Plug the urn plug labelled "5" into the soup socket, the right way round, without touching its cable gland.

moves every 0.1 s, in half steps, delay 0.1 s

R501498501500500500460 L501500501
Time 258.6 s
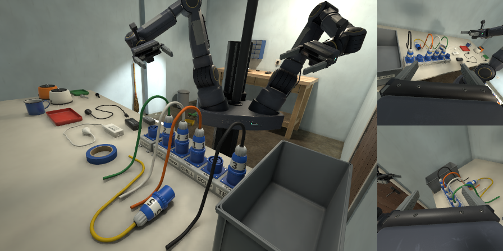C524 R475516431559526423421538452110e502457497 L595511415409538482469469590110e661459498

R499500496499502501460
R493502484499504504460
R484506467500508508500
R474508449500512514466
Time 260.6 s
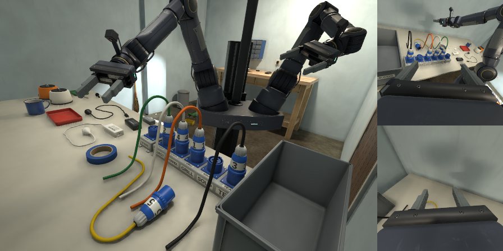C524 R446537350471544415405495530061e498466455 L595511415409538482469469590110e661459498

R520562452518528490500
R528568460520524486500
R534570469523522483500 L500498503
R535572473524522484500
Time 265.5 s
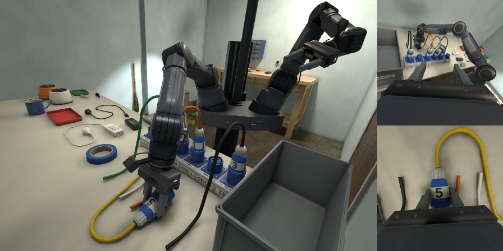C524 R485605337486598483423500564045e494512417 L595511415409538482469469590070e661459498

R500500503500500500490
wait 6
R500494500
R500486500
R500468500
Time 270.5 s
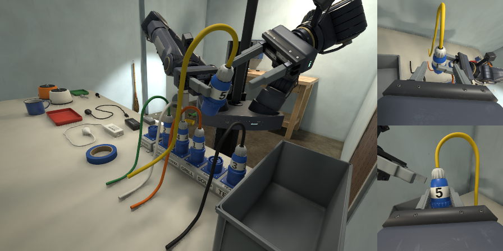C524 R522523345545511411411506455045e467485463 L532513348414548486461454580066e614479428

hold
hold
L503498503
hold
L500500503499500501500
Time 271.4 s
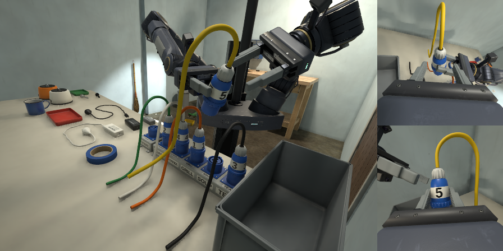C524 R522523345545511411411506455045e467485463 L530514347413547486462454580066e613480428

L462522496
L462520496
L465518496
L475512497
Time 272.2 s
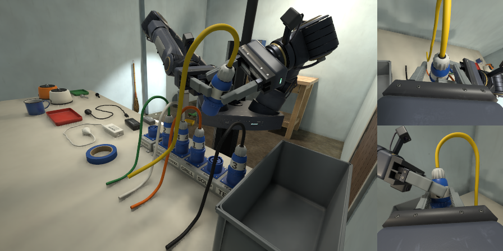C524 R522522345545511411411506455045e468484463 L518521345413546486462454580066e605488423

L501498504500500500460
L503498503500500500460
L503498503500500500460
hold
L503498503499500501460
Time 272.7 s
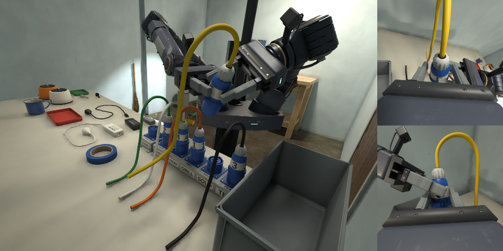C524 R522522345545511411411506455045e468484463 L518521345413547486462454580046e605488423

L503498503499500501460
L503498503500502500490
L503498503500502500490
R503498503 L503498503500500500490
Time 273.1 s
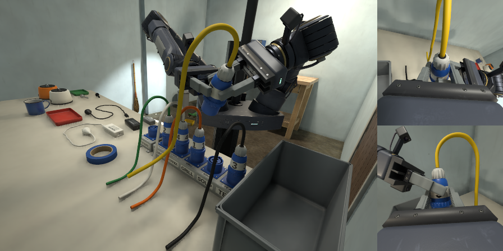C524 R522522345545511411410506456045e468484463 L518521345413546486463454580045e605488423

hold
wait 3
R503498503500500500522
hold
hold
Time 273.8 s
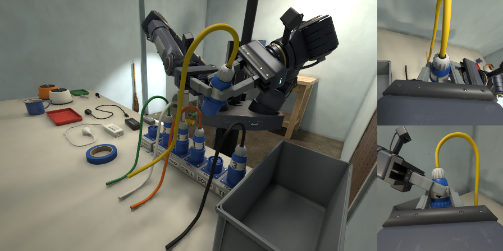C524 R522522345545511411411506456048e468484463 L518521345413547486462453580045e605488423

hold
hold
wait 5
R501498504
R497498511
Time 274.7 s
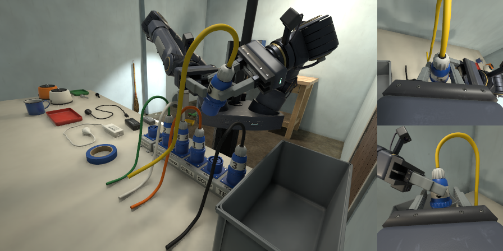C524 R522522345545511411411506456067e468484463 L518521345413547486462454580045e605488423

R493496521
R486492534
R480488545 L503498506
R475482554 L504504510496498499500
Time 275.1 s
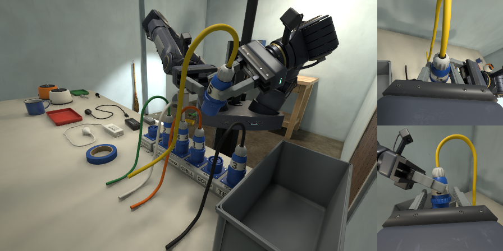C524 R520522349545511411411506456067e467483467 L518521345413547486462454580045e605488423

R475476559 L507512516492494497500
R476470558 L511524528487488493500
R477466554 L516534538484484490500
R484474538 L518544547480482486500e513444552
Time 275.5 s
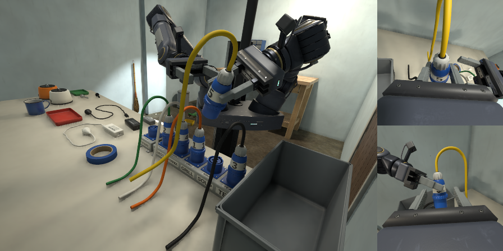C524 R514517360545511411411506456067e471475481 L519524348415548479457459581045e607482427

R492484523 L521552552476478484500e514450551
R497492511 L524556555475476483500
L526554554476478484500
L523554551479480484500
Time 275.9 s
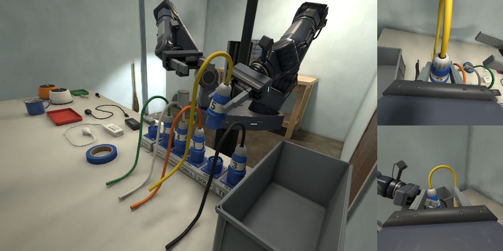C524 R511514366545511411411506456067e476470486 L523535358425551458442478578045e612471437

L523552545482480484500e562522460
L520554540484484487500e549538450
L514554531486488492500e525542452
L509558520490492496500e507546453
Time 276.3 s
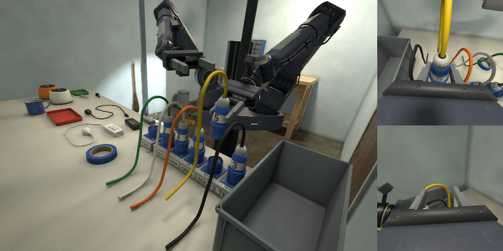C524 R512514366545511411411506456067e476470486 L528549368438552440429497570045e624477429

L503562511494496500500e500550455
L503562506e500550458
L503552503e499546465
L503536503e499534476
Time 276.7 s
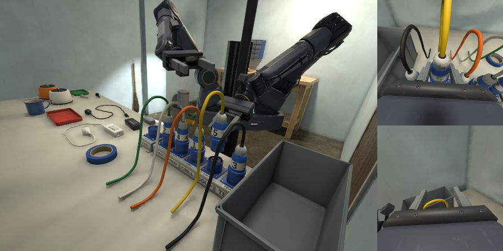C524 R511514366545511411411506456067e476470486 L528562370441550437427500568045e624486420

L503524503e499524484
L501510501e499510493
Le499504496
hold
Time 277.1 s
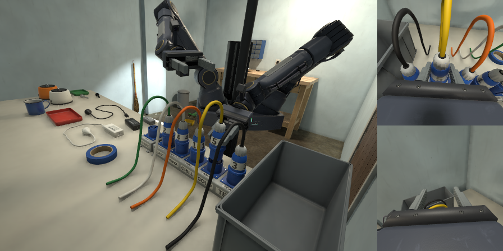C524 R511514366545511411411506456067e476470486 L528567370441550437427500569045e624489418

hold
hold
L501500501
L501502501499498499500
L503506500
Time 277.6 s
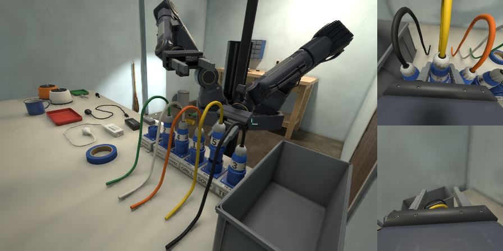C524 R511514366545511411411506456067e476470486 L528567370441550437427500569045e624489418

L503506500
L503508500
L503508503
L503508503
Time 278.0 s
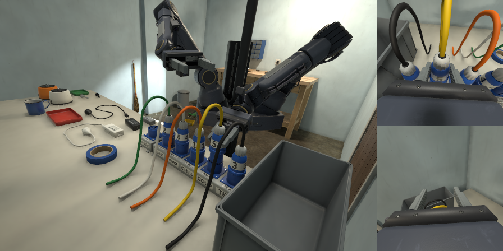C524 R511514366545511411411506456067e476470486 L528569370442550436427501568045e623491417

L503508503
L501508501
L501508501
L501508501
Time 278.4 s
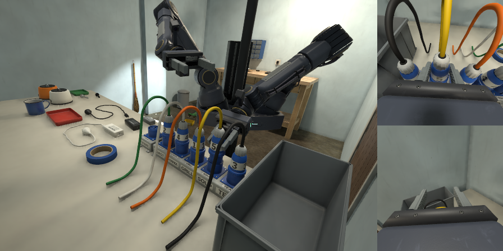C524 R511514366545511411411506456067e476470486 L528571370441550436427500568045e623492416

L503506503
L503502503
hold
hold
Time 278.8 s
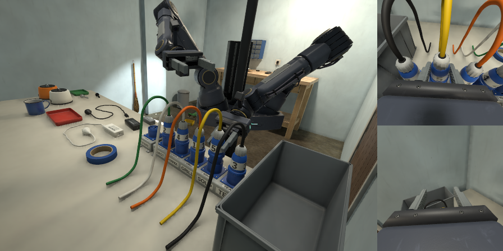C524 R511514366545510411411506456067e476470486 L528572370441550436427500568045e623494415

L501506501
L501512501
L501520501
L503530500
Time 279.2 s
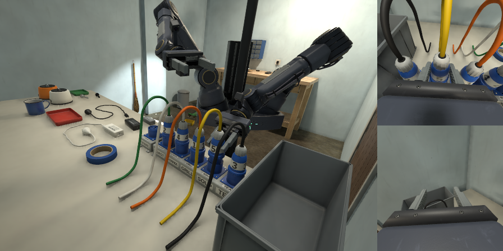C524 R512514366545510411411506456067e476470486 L528573370441549436427501568045e623494415

L503536500
L504538501
L504548501
L504558501
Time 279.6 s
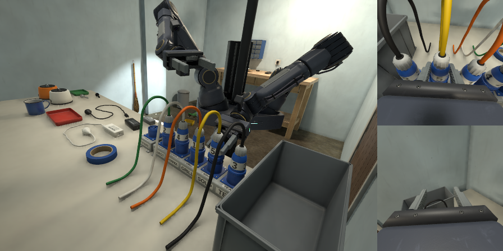C524 R512513366545510411411506456067e476470486 L528575370441547435426501568045e624498413

L504564501
L504562501
L504554501
L504550501
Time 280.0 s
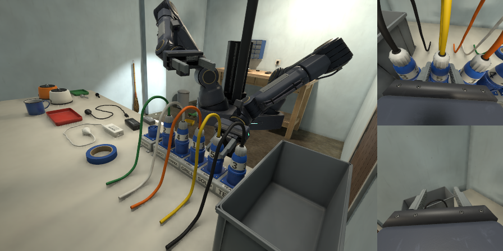C524 R512514366545510411411506456067e476470486 L528578370440546434426501568045e624502411

L503550503
hold
L503544503
L503536503
L503522503
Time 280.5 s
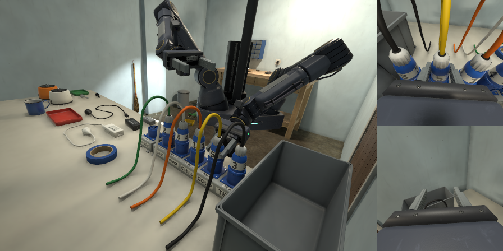C524 R512514366545510411411506456067e476470486 L528578370440546434426501568045e624502411

L501508501
L501500501
L501494501
L501492501501500501500
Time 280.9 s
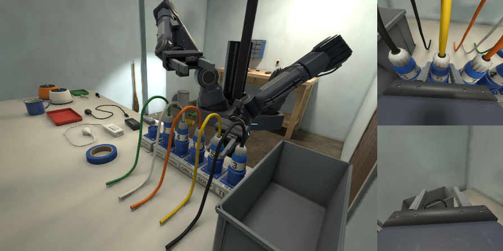C524 R511514366545511411411506456067e476470486 L528578370442550436426501568045e623499413

hold
hold
L501488501
L501486501
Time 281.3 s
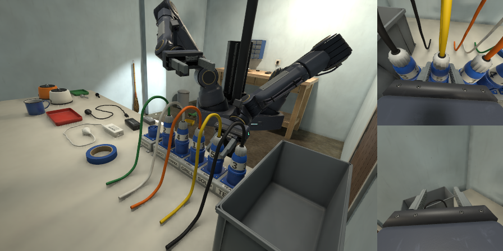C524 R511514366545511411411506456067e476470486 L528579370442550436426501568045e623499413

hold
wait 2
L503490503500500503517
L503496503
hold
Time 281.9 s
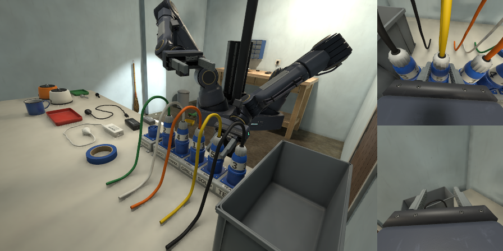C524 R511514366545510411411506456067e477470487 L528579370442551436426501568045e623499413

hold
hold
hold
L507502510
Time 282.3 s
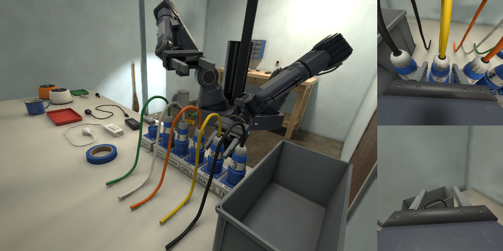C524 R511514366545510411411506456067e476470486 L528578370441550436426501568062e623499413

L514492517500500500500
L525482525
L533472535
L537462540
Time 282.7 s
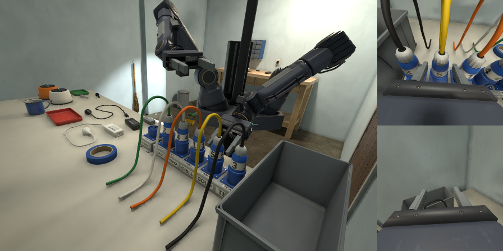C524 R511514366545510411411506456067e476470486 L532575373442550436426500568062e626497414

L538452541
L535442538
L530436532e526436551
L521448524
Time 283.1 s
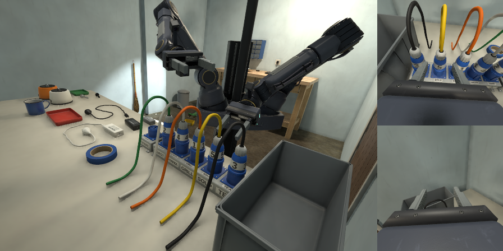C524 R511514366545510411411506456067e476470486 L539564381441550436426500568062e633487420

L514466517
hold
L503494503
hold
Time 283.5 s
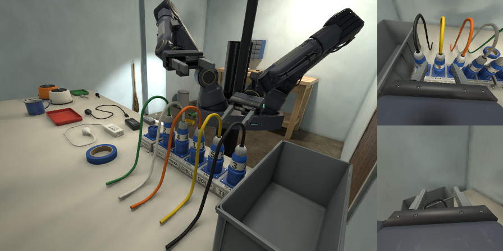C524 R511514366545510411411506456067e476470486 L541558384441550436426500568062e636479427

hold
hold
hold
hold
